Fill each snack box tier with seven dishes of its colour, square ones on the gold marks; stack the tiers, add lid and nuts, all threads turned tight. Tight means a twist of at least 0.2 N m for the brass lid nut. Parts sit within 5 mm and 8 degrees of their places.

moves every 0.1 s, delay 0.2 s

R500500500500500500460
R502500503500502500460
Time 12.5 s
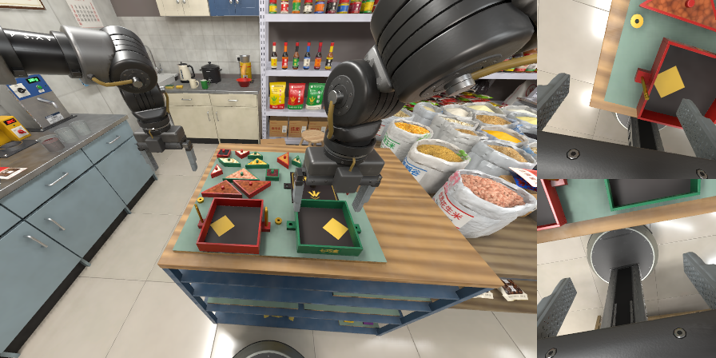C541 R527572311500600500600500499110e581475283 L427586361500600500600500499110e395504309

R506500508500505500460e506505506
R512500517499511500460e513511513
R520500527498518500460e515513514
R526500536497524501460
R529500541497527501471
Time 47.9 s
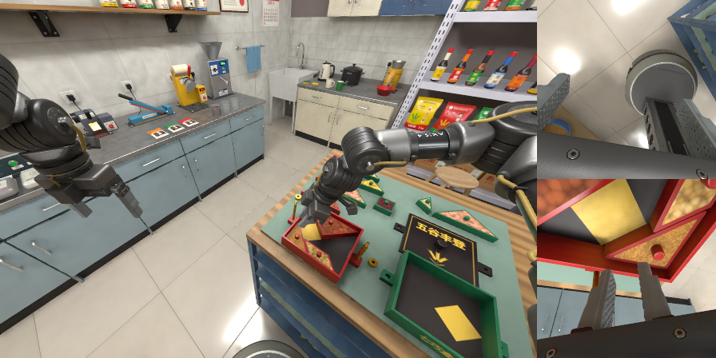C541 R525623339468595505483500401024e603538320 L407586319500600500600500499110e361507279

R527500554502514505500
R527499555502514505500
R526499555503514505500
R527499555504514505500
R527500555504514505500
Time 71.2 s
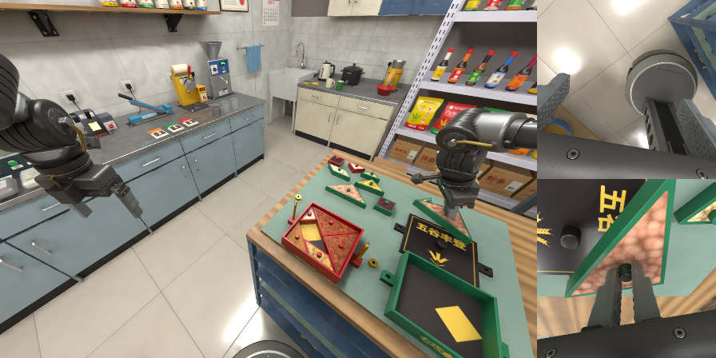C541 R640616339539591486537499593012e630528296 L407586319500600500600500499110e361507278

R451500464499528501500e490488503
R454500460499527501500e496489498
R456500455499527501500e504495494
R458500450499528501500e512501489
R461500449500528501500e515504486
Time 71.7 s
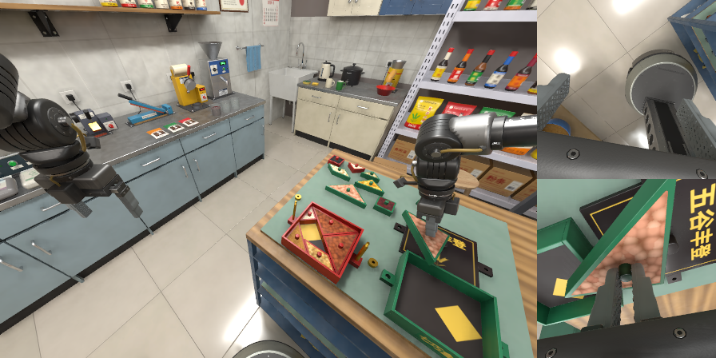C541 R614616321527591469577499564012e623520300 L407586319500600500600500499110e361507278

R465501450500526501500
R470501454499523501500
R477503465499517501500
R486506478499511501500
R493505489
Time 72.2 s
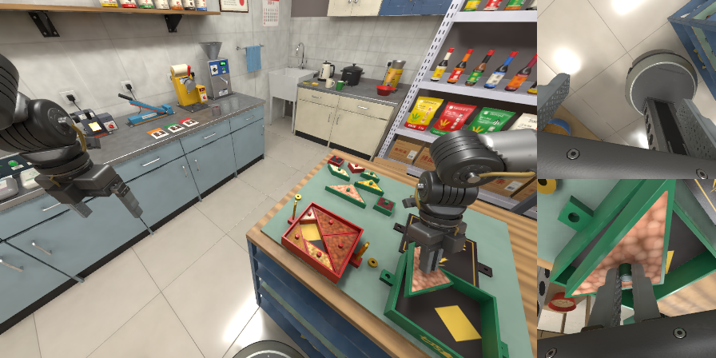C541 R595616296510592461597499524012e631522292 L407586319500600500600500499110e361507279

R497502496499502500500
hold
hold
hold
R501502500
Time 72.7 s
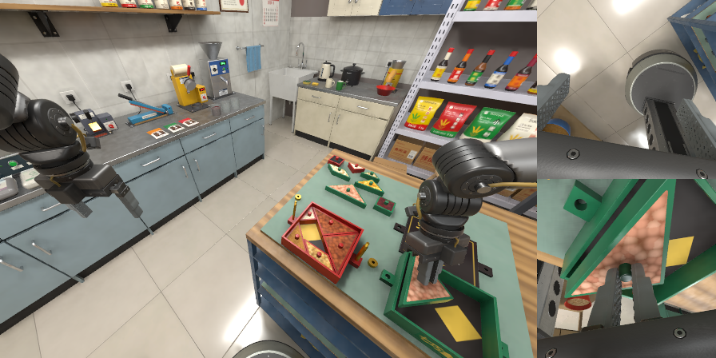C541 R592618292507591460599500517012e633524291 L407586319500600500600500499110e361507278

R501504500
R500507499
R500509499
R500510500
R499510501
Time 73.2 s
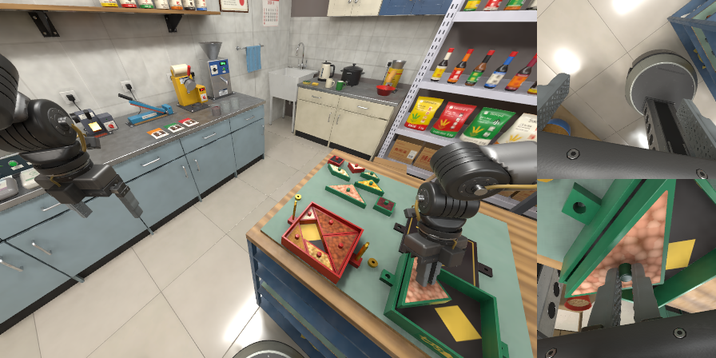C541 R593620292507591460599500517012e633526292 L407586319500600500600500499110e361507278

R499511500
R500511500
R500511500e499505504
R500510500e498504504
R500509500e499504503
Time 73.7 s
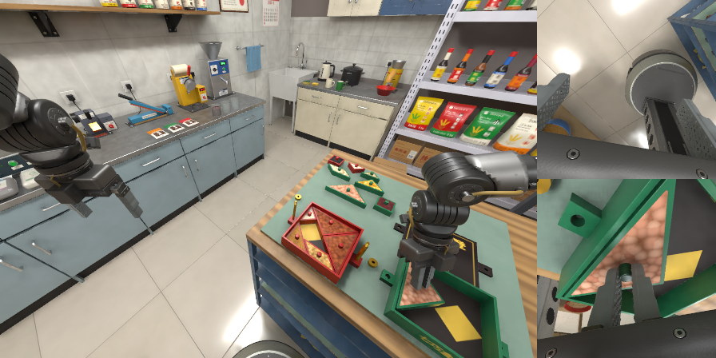C541 R593626292507591460599500517012e633530294 L407586319500600500600500499110e361507278

R499507500
R499505500
R500503500
hold
hold
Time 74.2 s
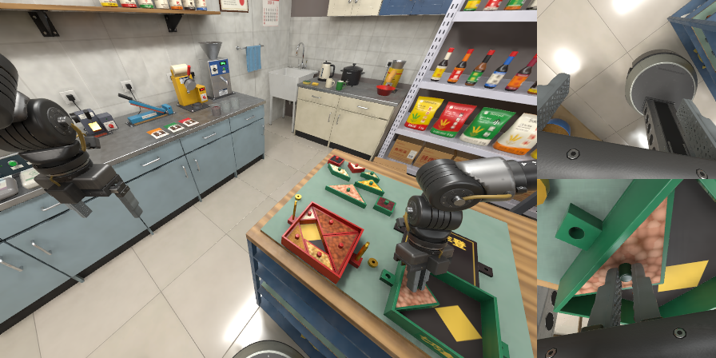C541 R592630292507591460599500517012e632532296 L407585319500600500600500499110e361507278

hold
R500500500500500500512
hold
hold
hold
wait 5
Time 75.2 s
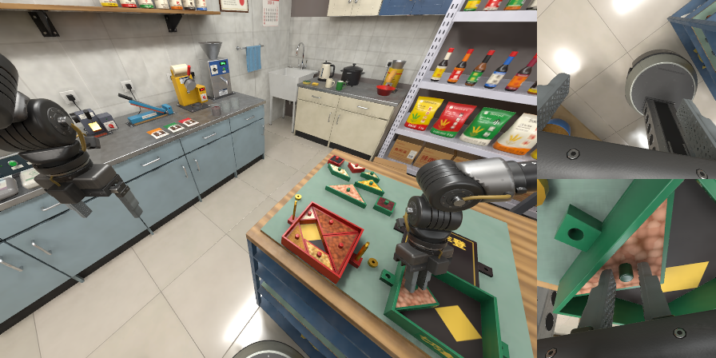C541 R592630292507591460599500517024e632532296 L407585319500600500600500499110e361507278

hold
R500493500
R500484500
R500470500
R500459499
R499455499e501471483
R500456499e499471483
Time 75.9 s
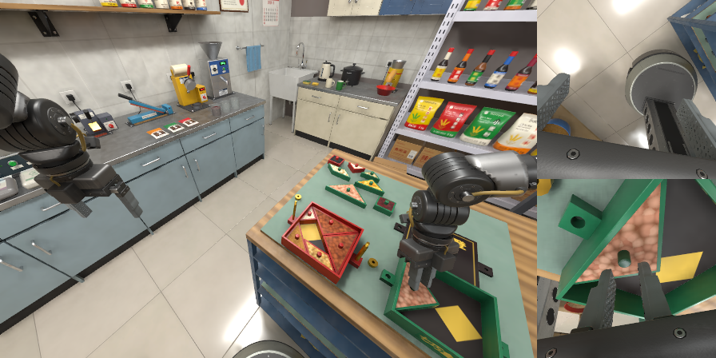C541 R592624292507591460599500517024e633528293 L407586319500600500600500499110e361507278

R500466500e499478487
R500478500
R500490501
R500497501
hold
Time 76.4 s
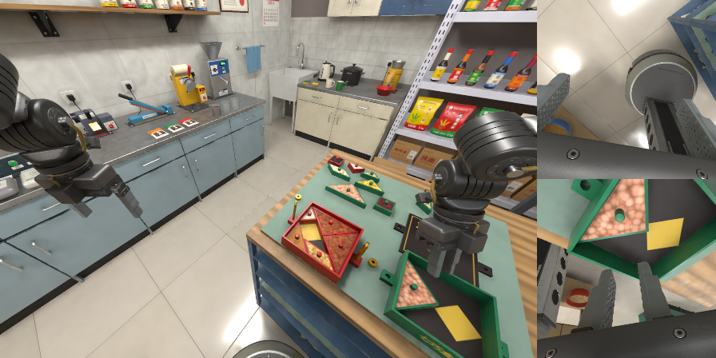C541 R593604292507591460599500517024e633516286 L407586319500600500600500499110e361507279

hold
hold
B500500499
B500500495
B500500488
B500500481
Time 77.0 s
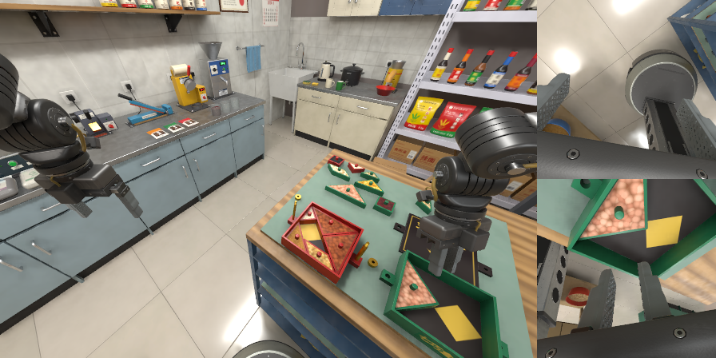C541 R592604292507591460599500517024e633516286 L407586319500600500600500499110e361507278

B500500476
R501500499 B500500471
L501500500 B500500464
B500500458
B500500453
